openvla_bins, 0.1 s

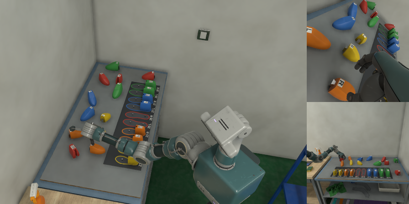R -351 221 1786, -6 73 68, 13 -67 73, 56, tips 15 11 124, 24 82 125, 6 82 125, -10 40 66, -21 39 60. Base. Camera 1519, 7 -73 -68

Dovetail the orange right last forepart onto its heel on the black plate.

124 131 128 128 128 128 148 128 128 128 128 128 128 128 128 128 128 128 128 128 128 128 128 128 128
